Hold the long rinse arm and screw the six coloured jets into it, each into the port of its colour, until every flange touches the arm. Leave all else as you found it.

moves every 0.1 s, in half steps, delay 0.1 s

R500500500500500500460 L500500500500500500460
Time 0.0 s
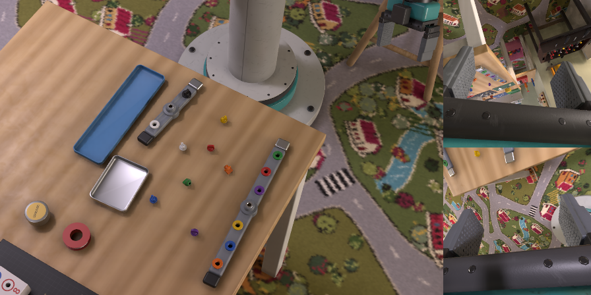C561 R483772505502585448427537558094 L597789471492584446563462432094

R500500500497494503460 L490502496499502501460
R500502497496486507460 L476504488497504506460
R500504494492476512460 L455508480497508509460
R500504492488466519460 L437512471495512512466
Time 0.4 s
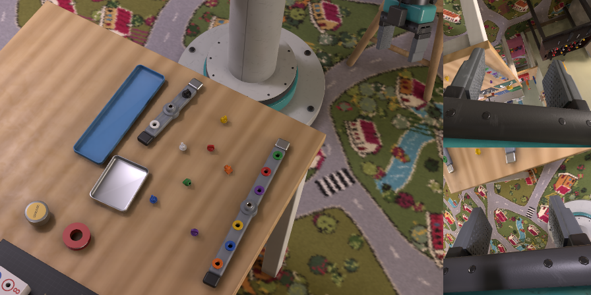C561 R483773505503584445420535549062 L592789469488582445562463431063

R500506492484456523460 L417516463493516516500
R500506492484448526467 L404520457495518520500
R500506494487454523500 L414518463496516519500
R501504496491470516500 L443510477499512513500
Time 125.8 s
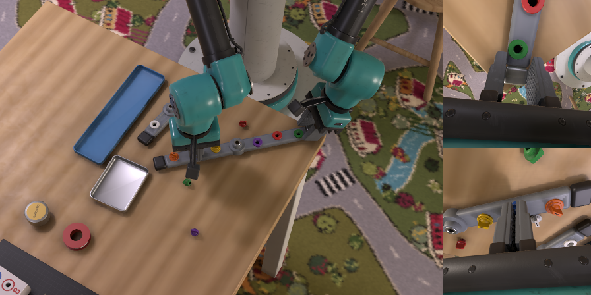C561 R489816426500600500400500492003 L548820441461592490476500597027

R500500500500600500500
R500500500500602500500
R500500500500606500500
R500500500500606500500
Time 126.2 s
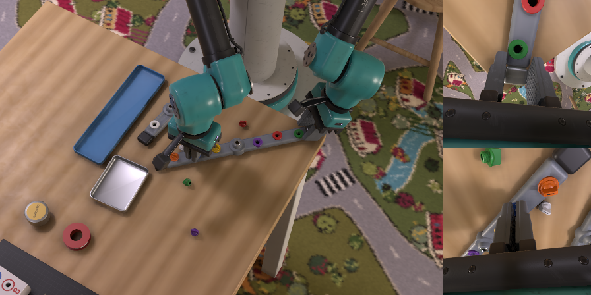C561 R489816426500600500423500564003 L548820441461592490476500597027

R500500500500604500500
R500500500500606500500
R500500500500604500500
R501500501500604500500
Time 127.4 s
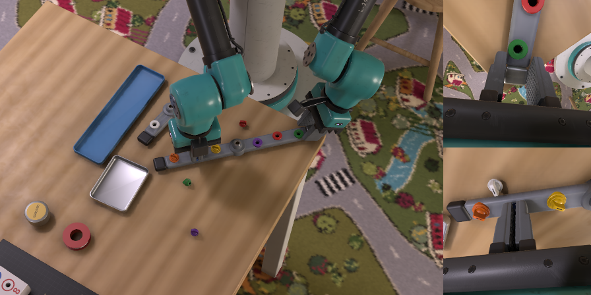C561 R489816426500600500600500506003 L548820441461592490475500597027

R500502500499604499500
R499500499499604499500
R499500499500604500500
R499502499500606500500
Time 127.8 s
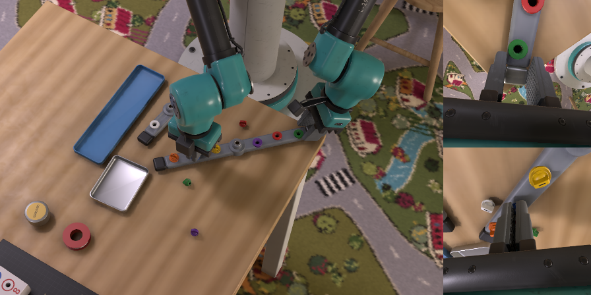C561 R489816426500600500575500433003 L548820441461592490475500597027

R500502500500604500500
R499502501500604500500
R497502500500606500500
R499502499500604500500
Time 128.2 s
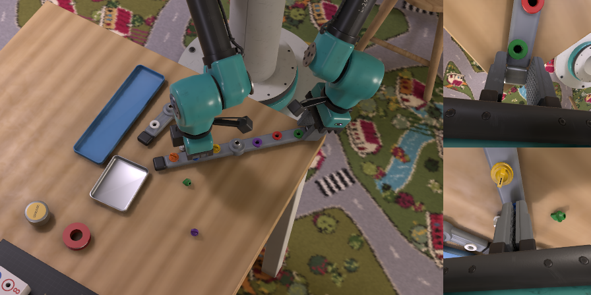C561 R489816426500600500505500400003 L548820441461591490476500597027

R499502499500606500500
R499502499500606500500
R499502501500604500500
R499502501500588500519
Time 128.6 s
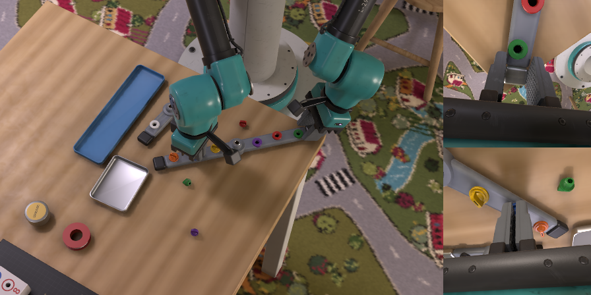C561 R489816426500600500426500433003 L548820441461591490476500597027

R500502500500548500500
R500500500500500500500
R500500500499446501500
R500500500499408501500
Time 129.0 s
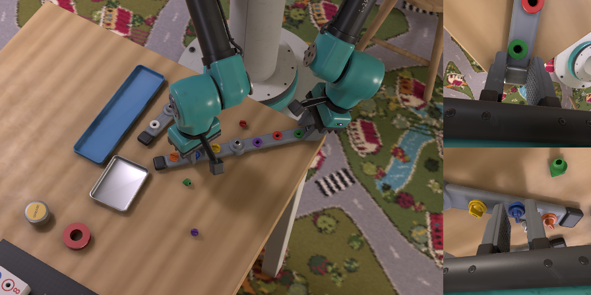C561 R489816426500600500429500429022 L548820441461592490476500597027

R500500500500394500500
R500500500500396500500
R500500500500396500500
R500500500501394501500
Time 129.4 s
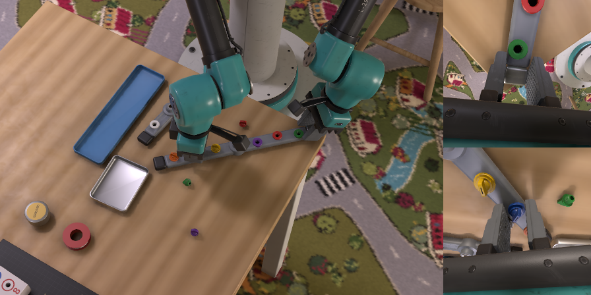C561 R489816426500600500501500400022 L548820441461592490476500597027

R500500500500394500500
R500500500500396500500
R500498500500396500500
R500500500500396500500
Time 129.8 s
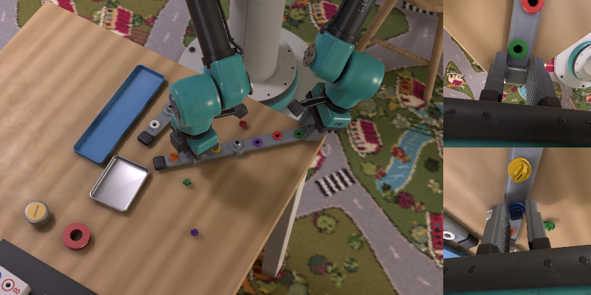C561 R489816426500600500579500439022 L548820441461592490476500597027

R500500500500394500500
R500500500500396500500
R501500499499394501500
R500500500499394501500
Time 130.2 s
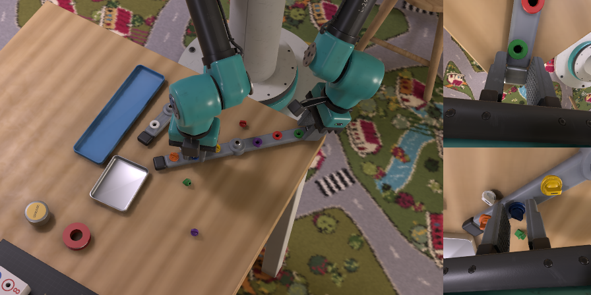C561 R489816426500600500599500514022 L548820441461592490476500597027

R500500500500394500500
R500498500500396500500
R500500500500396500500
R500500500500396500500
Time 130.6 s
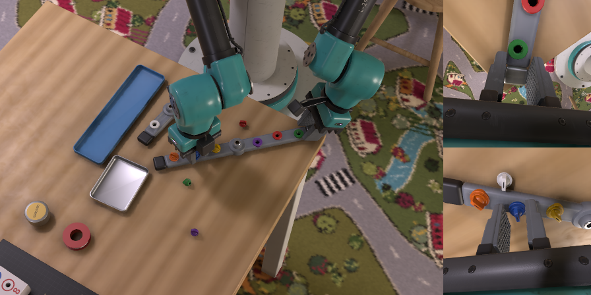C561 R489816426500600500568500573022 L548820441461592490476500597027

R500500500500394500500
R500500500500396500500
R500500500499396501500
R500500500499394501500
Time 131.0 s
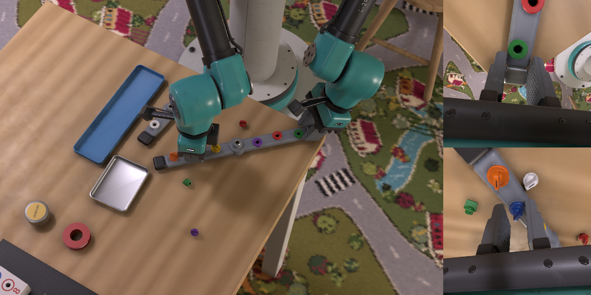C561 R489816426500600500495500600022 L548820441461592490476500597027

R500498500500394500500
R500500500500396500500
R500500500500396500500
R500500500500394500500
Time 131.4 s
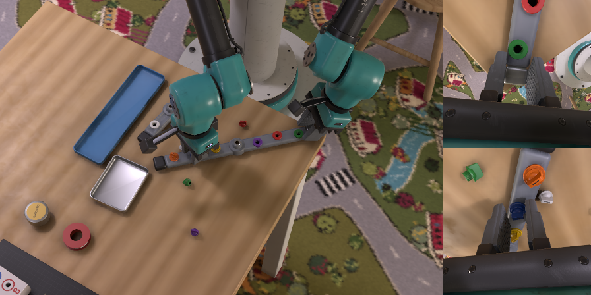C561 R489816426500600500425500566022 L548820441461592490476500597027

R500500500500396500500
R500500500499396501500
R500500500499402501500
R500500500500436500500
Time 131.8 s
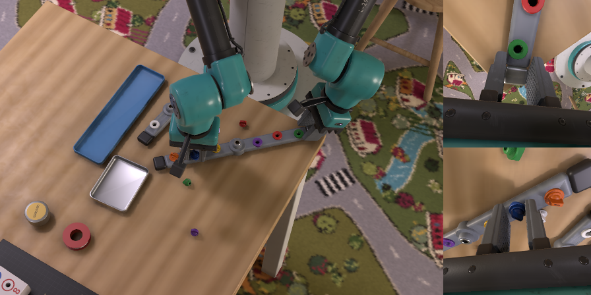C561 R489816426500600500400500495022 L548820441461592490476500597027

R499500499500474500500
hold
R500500500
R500500500500502500478
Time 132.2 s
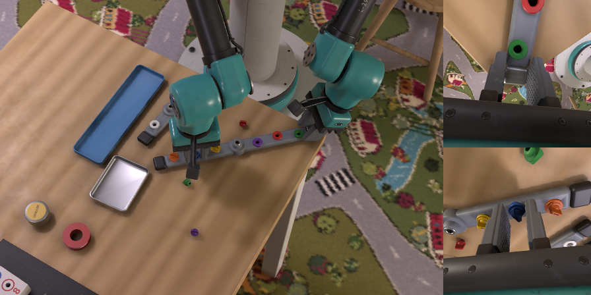C561 R489816426500600500401500483022 L548820441461592490476500597027

hold
hold
hold
R500500500500504500500
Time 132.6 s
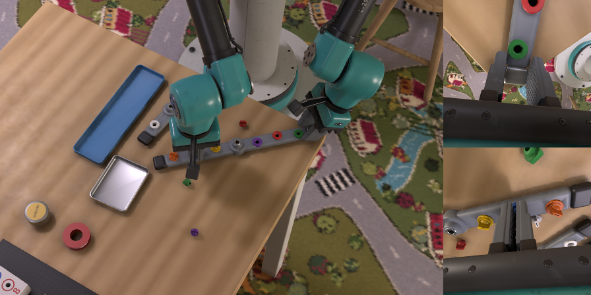C561 R489816426500600500401500484003 L548820441461592490476500597027

R500500500500540500500
R500500500500580500500
R500500500501600499500
R501500501501604499500
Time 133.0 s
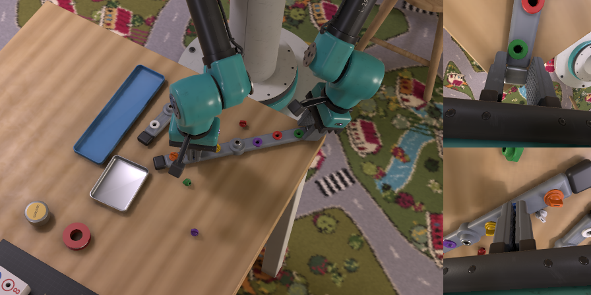C561 R489816426500600500406500533003 L548820441461592490476500597027

R501500501500604500500
R501500501500606500500
R501500501500606500500
R503500500500604500500
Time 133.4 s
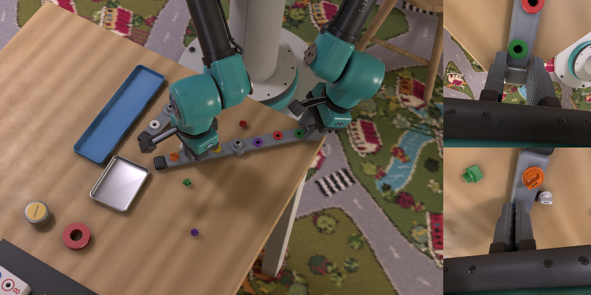C561 R489816426499600500457500590003 L549820441461592490476500597027

R503500500500606497500
R503500500500604497500
R501500501500604500500
R501500501500604500500
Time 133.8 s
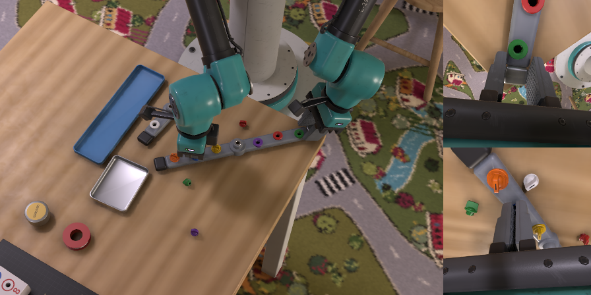C561 R489816426499600500535500594003 L549820441461592490475500597027

R501500499499606499500
R501500499500604497500
R500500500501604499500
R500500500500606500500
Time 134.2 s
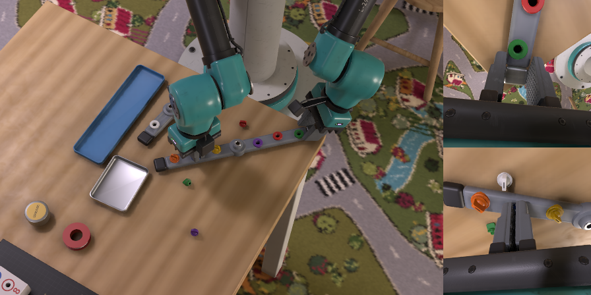C561 R489816426500600500591500541003 L548820441461592490475500597027

R500500500500600500500
R500500500500572500500
R499500499500548500500
R499500499500536500500
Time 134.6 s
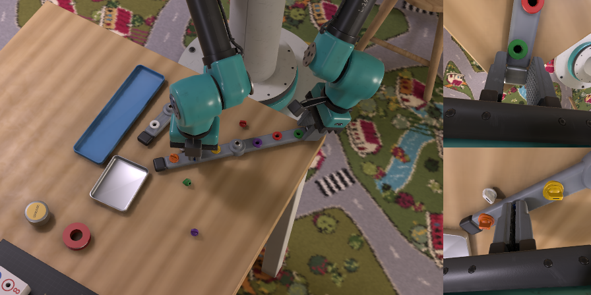C561 R489816426500600501599500485003 L548820441461591490475500597027

R499500499500534500500
R499500499499534501500
R499500499499536501500
R499500499500558500500
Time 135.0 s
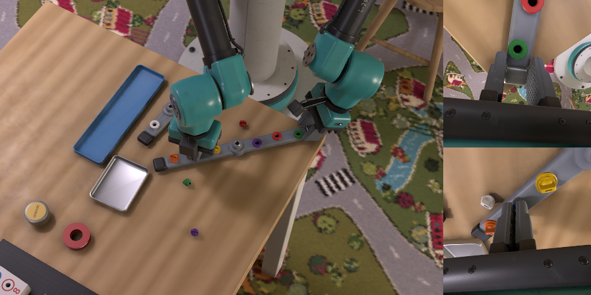C561 R489816426500600500589500454003 L548820441461591490475500597027

R499500499500586500500
R497500500500600500500
R497500500499604501500
R499500499499606501500
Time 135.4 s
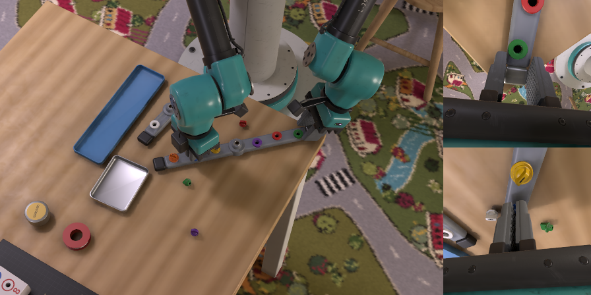C561 R489816426500600501544500410003 L548820441461591490476500597027

R499500499500606500500
R497500500500604500500
R497500500500604500500
R497500500500606500500
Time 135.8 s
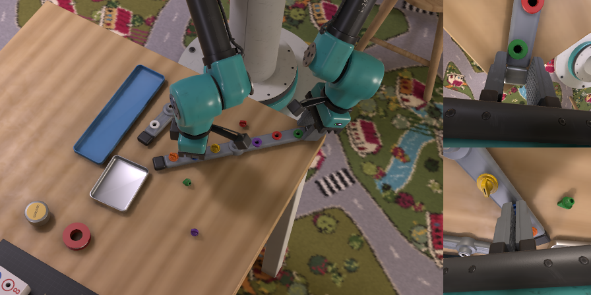C561 R489816426501600500466501406003 L548820441461591490476500597027

R499500499500604500500
R499500499499588501519
R497500500500550500500
R499500501500498500500
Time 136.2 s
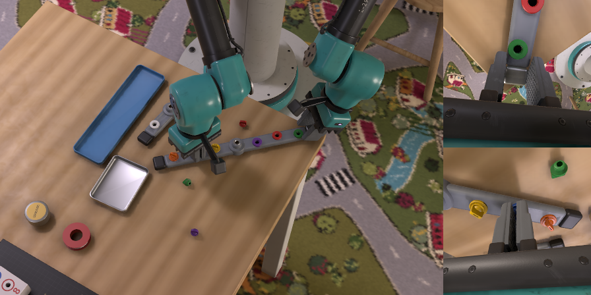C561 R489816426500600500418500442014 L548820441461591490476500597027

R500500500501446501500
R503500500501410501500
R500502500500396500500
R500500500499394499500
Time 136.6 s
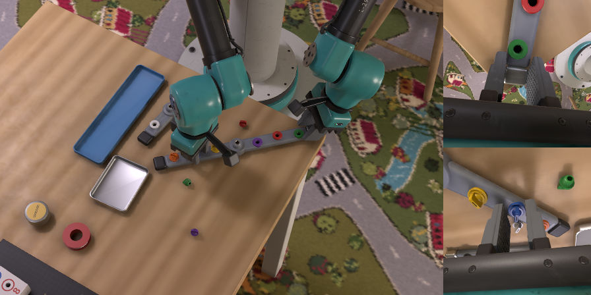C561 R489816426500600500463500407022 L548820441461592490476500597027

R500500500500396500500
R500500500499394501500
R500500500500396500500
R500500500500396500500
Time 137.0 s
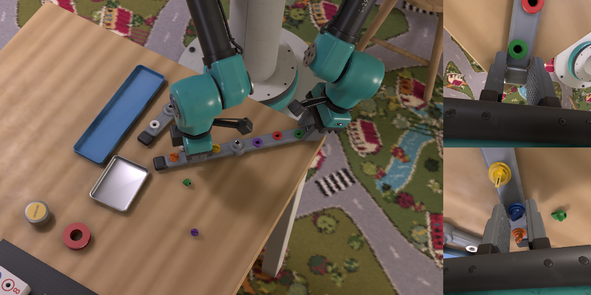C561 R489816426500600500540500408022 L548820441461592490476500597027

R500500500500396500500
R500500500500396500500
R500500500500394500500
R500500500500394500500
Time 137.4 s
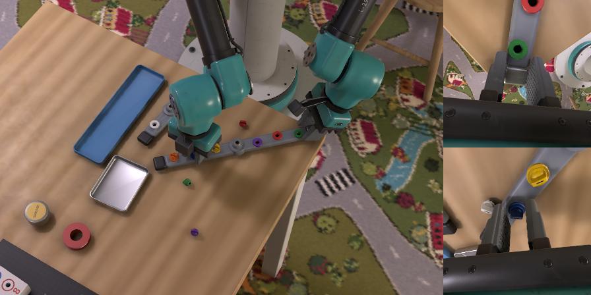C561 R489816426500600500593500464022 L548820441461592490476500597027

R500500500500394500500
R500500500499398501500
R500500500499396501500
R500500500500396500500
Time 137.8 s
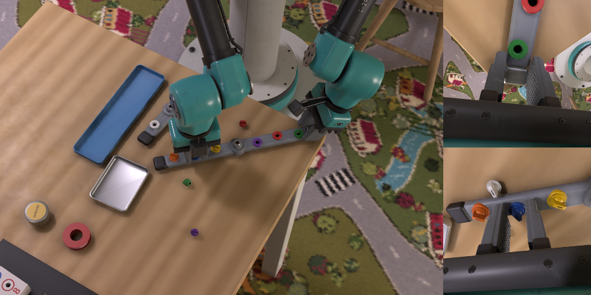C561 R489816426500600500591500541022 L548820441461592490476500597027

R500500500500394500500
R500500500500396500500
R500500500500394500500
R500500500499394501500
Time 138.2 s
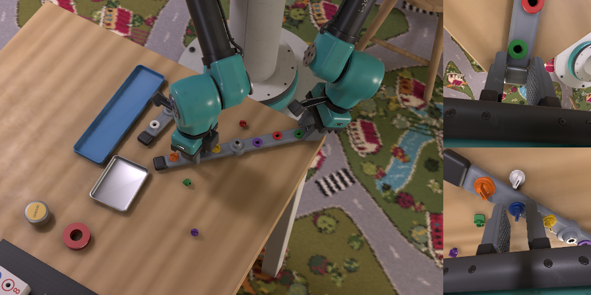C561 R489816426501600500535500594022 L548820441461592490476500597027

R500500500499394501500
R500500500500396500500
R500500500500394500500
R500500500499396501500
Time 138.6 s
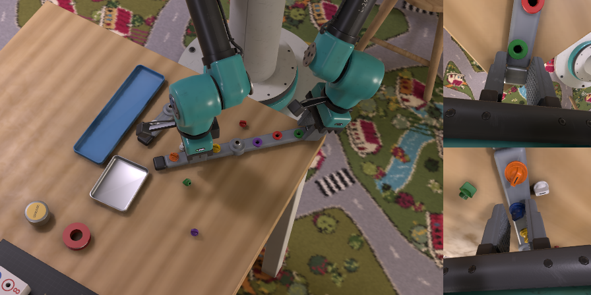C561 R489816426500600500456500590022 L548820441461592490476500597027

R500500500499396501500
R500500500500394500500
R500500500501394501500
R500500500500396500500
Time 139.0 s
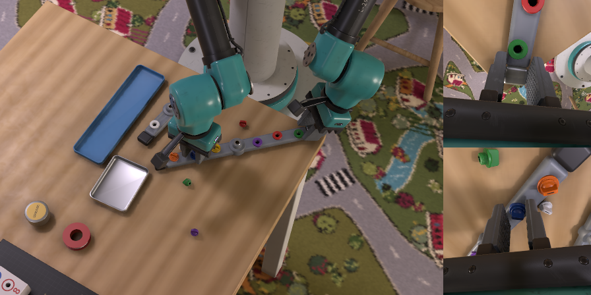C561 R489816426500600500406500533022 L548820441461592490476500597027

R500500500500400500500
R499500499500436500500
R500500500500474500500
hold
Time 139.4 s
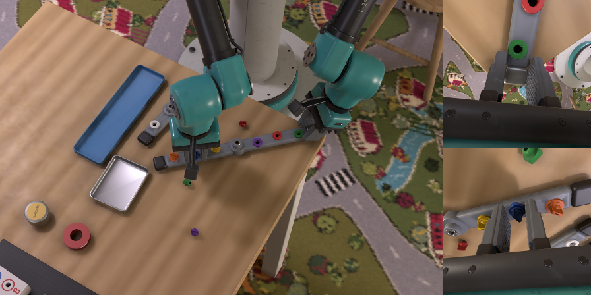C561 R489816426500600500401500484022 L548820441461592490476500597027

hold
R500500500500500500478
hold
hold
